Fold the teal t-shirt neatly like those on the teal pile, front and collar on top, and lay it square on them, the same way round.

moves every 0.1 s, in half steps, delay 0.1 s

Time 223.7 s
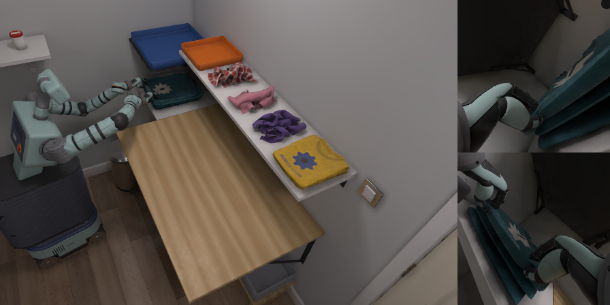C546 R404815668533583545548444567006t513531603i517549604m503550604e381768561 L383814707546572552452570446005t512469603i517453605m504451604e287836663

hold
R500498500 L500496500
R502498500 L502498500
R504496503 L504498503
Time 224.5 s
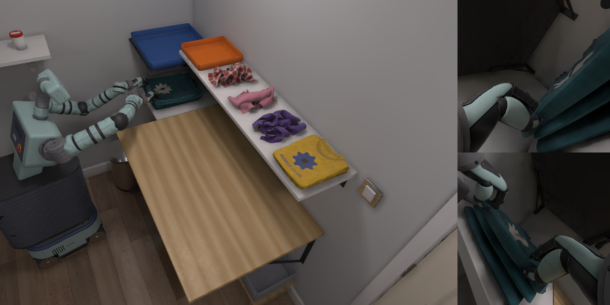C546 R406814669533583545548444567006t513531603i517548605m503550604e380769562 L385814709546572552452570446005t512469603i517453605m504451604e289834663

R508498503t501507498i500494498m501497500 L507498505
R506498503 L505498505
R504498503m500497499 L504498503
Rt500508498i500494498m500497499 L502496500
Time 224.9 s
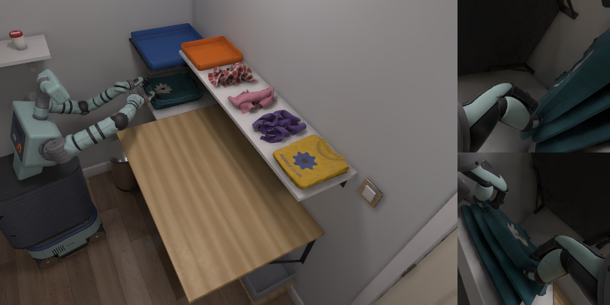C546 R408814670533583545548444567005t513531604i517548605m504549605e380770563 L387814710546572552452570446005t512469603i517452605m504451604e290833663

hold
R500498498
Rt500509497i499493498m500497499
Rm500496499
R497498495 L496498497
R495498495 L494498497
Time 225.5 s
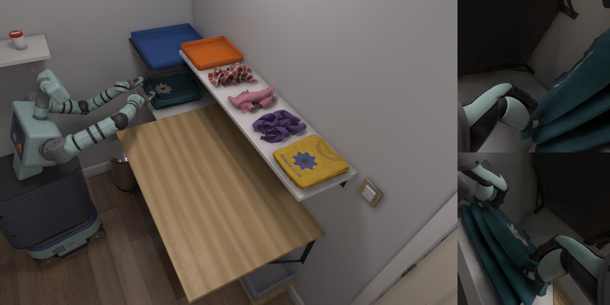C546 R408815670533583545548444567005t513531604i517548605m503549605e380770563 L387814710546572552452570446005t512469603i517452605m504451604e290833663

R491498493 L491498495
R489498492 L489498492
R489498492 L489498492
R489498492 L491498493
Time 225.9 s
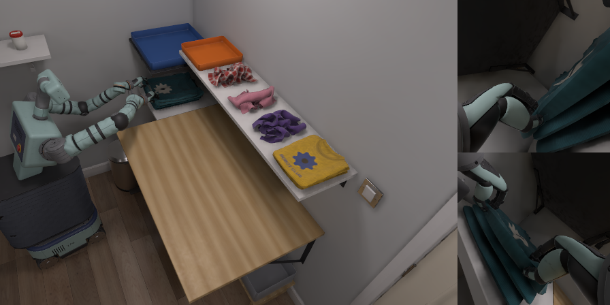C546 R406815669533583546548444567005t513531604i517548605m503549605e380769562 L385814709546572552452570446005t512469603i517452605m504451604e289834663

R491500493 L491498495
R493498493t501510497 L491498495
R495498495i500492497 L495496495
hold
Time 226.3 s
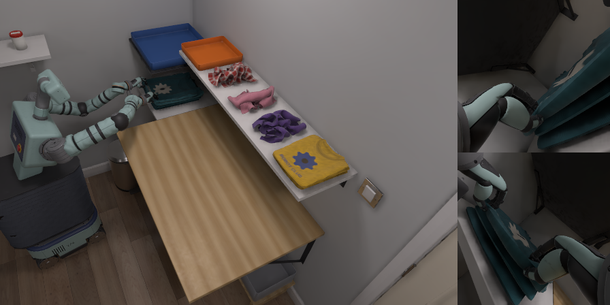C546 R405815668533583545548444567005t513530604i517548605m503549605e381769561 L383815708546572552452570446005t512469603i517452605m504451604e288836662

R496498497m500496498
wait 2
R496494497t499500500i500502501m500505501 L496496497t501502501i500496501m500493502
R494492497t499478503i501523503m500520503 L496494497t500523503i501477503m500479503
R494492497t499463500i500535500m500538500 L496492497t501537501i500463500m500467502
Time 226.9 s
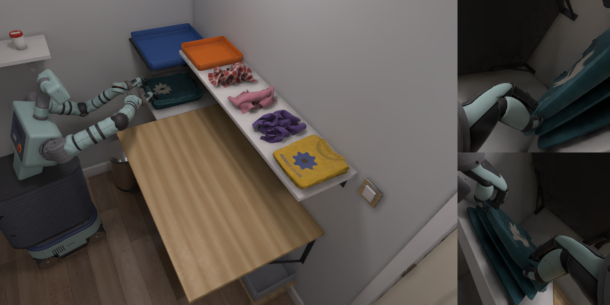C546 R404815668533583545548444567006t513530604i517548606m503550605e381769561 L383814708546572552452570446006t512469603i517452605m504450605e288836662

R496492499t500465498i500533498 L496490497t501534499i500466498m500468499
R498492500t500476496i500522496 L496490497t500524497i500479497
R496490499m500509498 L496490499i500491498m500490498
R494490497t500495499 L494490499m500496499
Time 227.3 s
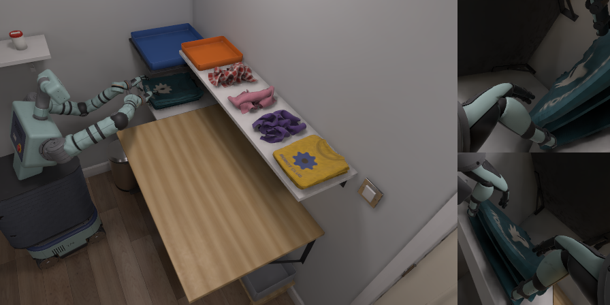C546 R404814669533583545548444567079t512494605i518585606m503586606e380768561 L383813708546572552452570446079t513505605i518414605m503414606e288836662

R494492497 L492490497
R492492497 L492490497
R492492497 L492490497
R492490497 L491490495
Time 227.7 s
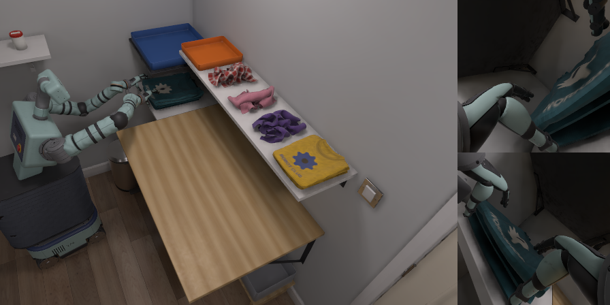C546 R403813668533583545548444567081t512489603i518589604m503590605e380767561 L382812707546572552452570446081t512510603i518411604m503411605e287836663

R490488497 L491488495
R490488497 L492486497
R494486497 L494486497
R494484497 L494484497
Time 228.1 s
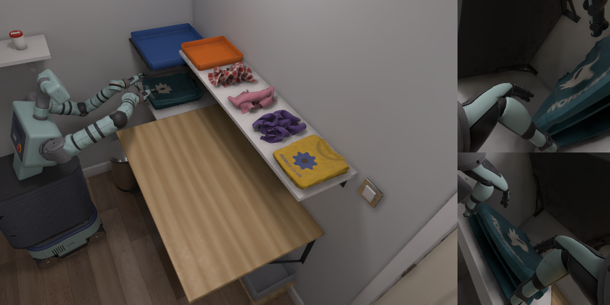C546 R401811668533583545548444567081t512489603i518589604m503590605e380765561 L380810707546572552452570446081t512511603i518411604m503411605e287836663

R494484497 L494482497
hold
hold
hold
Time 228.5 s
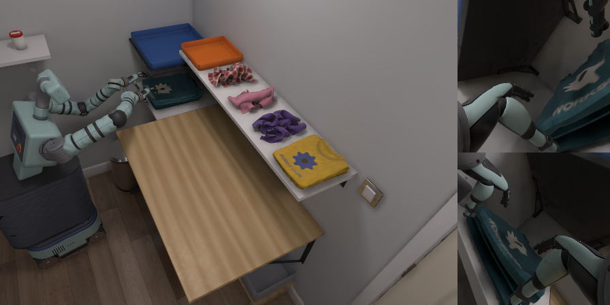C546 R400808668533583545548444567081t512489603i518589604m503590605e379764560 L379808707546572552452570446081t512511603i518411604m503411605e288835663

R498490498 L498488498
R496470497500500498500e494492501 L496470497500500498500e509482477
R495450495502500498500e488480498 L495450495e511462455
R493438493502500498500e484470498 L495438493502500498500e509444451
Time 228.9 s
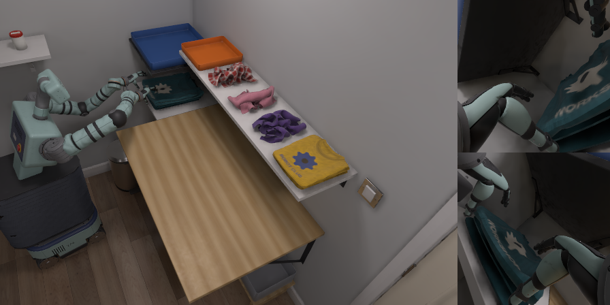C546 R401804668533583546548444567081t512489603i518589604m503590605e378760559 L379803707547571552453570446081t512511603i518411604m503411605e289831658

R495442493e482472501 L495440495e511440455
R500454498e481474503 L500452498500500500500e505440462
R502464500e481476505 L502464500e500442470
R502466500e481478505 L500466500e500442470
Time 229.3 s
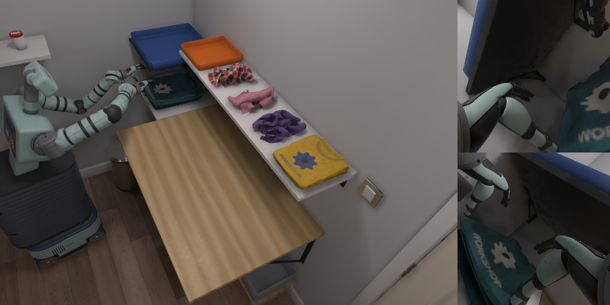C546 R400793668534582546548443567081t512489603i518589604m503590605e375754559 L379792706547571553453571447081t512511603i518411604m503411605e290821651

R500470500500500502500e479482507 L500470500500500502500e500442470
R500482498e478490509 L500484500e498446471
R500500500e488506510 L500500498e501472478
R500506500e497512508 L500504498e505494491
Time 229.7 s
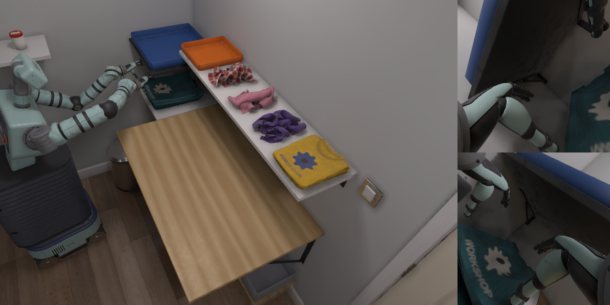C546 R400787668533583546548444567081t512489603i518589604m503590605e370748559 L379786707547571552453570447081t512511603i518411604m503411605e290808643

Re501510504 L502504502498500502500
R500492500500500500500
L496490497
B498500500
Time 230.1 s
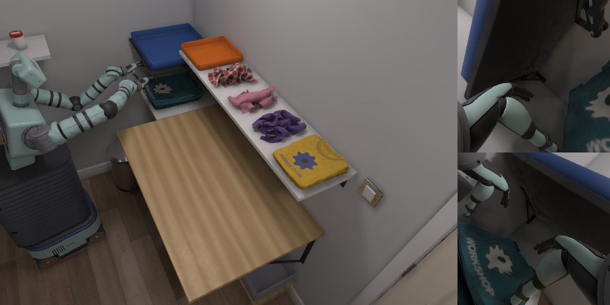C546 R401789669532583545548444567081t512489603i518589604m503590605e370749560 L380789707546572552452569446081t512511603i518411604m503411605e290809643

B490500500
B476500500
B462500500
B452500500
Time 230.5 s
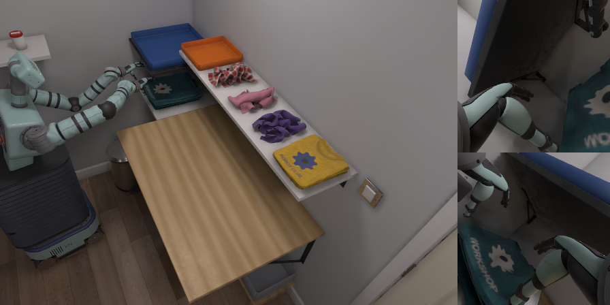C546 R396790665532583545549445567081t512489603i518589604m503590605e363748553 L375789703546573551452569446081t512511603i518411604m503411605e283809637

B447500500
B448500500
B455500500
B468500500
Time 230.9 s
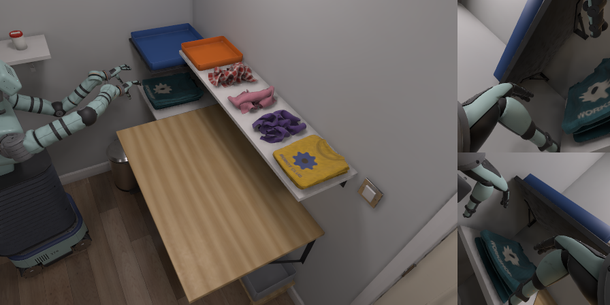C546 R376787650533583546548444567081t512489603i518589604m503590605e345749540 L355787688546572552452570446081t512511603i518411604m503411605e265809623

B483500500
hold
hold
hold
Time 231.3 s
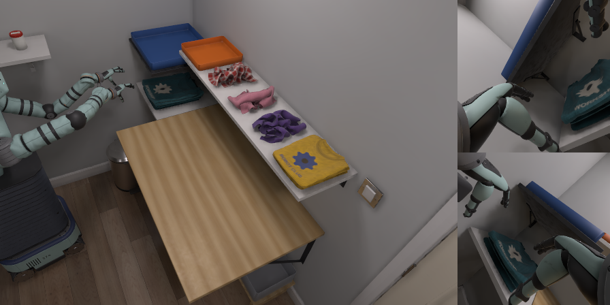C546 R372789647532583545548444567081t512489603i518589604m503590605e341749538 L351788685546572552452569446081t512511603i518411604m503411605e262809621

hold
hold
hold
hold
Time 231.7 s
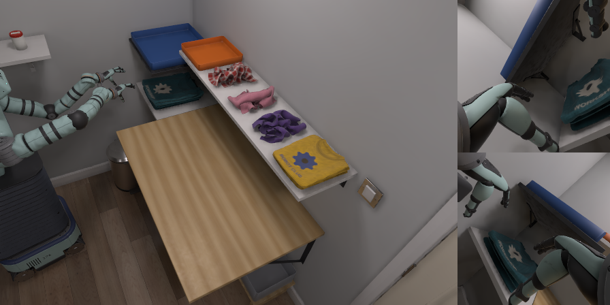C546 R371788646533583546548444567081t512489603i518589604m503590605e342749538 L351787685546572552452569446081t512511603i518411604m503411605e262809621

hold
hold
hold
hold
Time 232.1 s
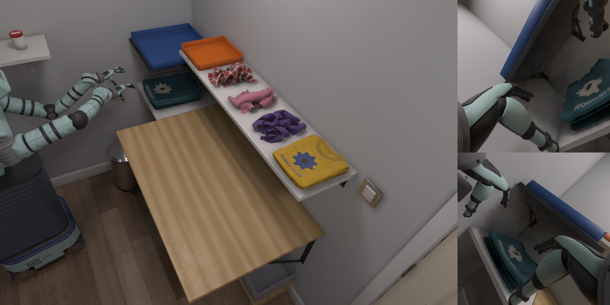C546 R372789647532583546548444567081t512489603i518589604m503590605e342749538 L351788685546572552452569446081t512511603i518411604m503411605e262809621

hold
hold
R498498498
hold
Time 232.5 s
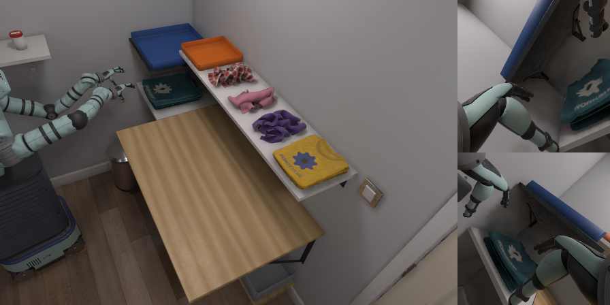C546 R372788647533583546548444567081t512489603i518589604m503590605e342749538 L351788685546572552452569446081t512511603i518411604m503411605e262809621

hold
hold
hold
hold
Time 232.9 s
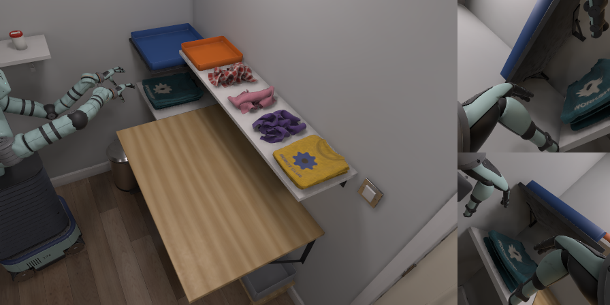C546 R372789646533583546548444567081t512489603i518589604m503590605e342749538 L351788685546572552452569446081t512511603i518411604m503411605e262809621

done
